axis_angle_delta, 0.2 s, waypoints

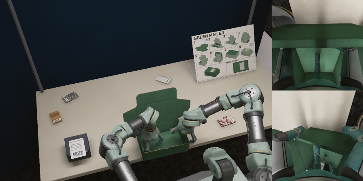R 539 -151 60, 42 -7 -91, -70 61 -37, 99, tips 0 -48 146, 57 45 138, -44 25 146. L 543 34 18, 0 0 -100, 93 37 0, 57, tips 0 36 147, 31 -18 147, -32 -19 147. Base. Camera -369 395 1409, 67 -22 -70, -35 -93 -4

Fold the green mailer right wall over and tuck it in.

right position: -0.8 0.3 2.5; rotation: 0.19 0.98 0.00 11.4; gripper: 8.3; thumb: 0.0 0.0 0.0; index: -1.5 -1.8 0.8; middle: 0.2 -0.1 0.0
left position: -0.1 0.0 -1.0; rotation: -0.02 -0.92 -0.38 0.3; gripper: 6.0; thumb: 0.0 0.0 0.0; index: 0.1 -0.3 0.2; middle: -0.2 -0.1 0.1
base: 0.0 0.0 0.0
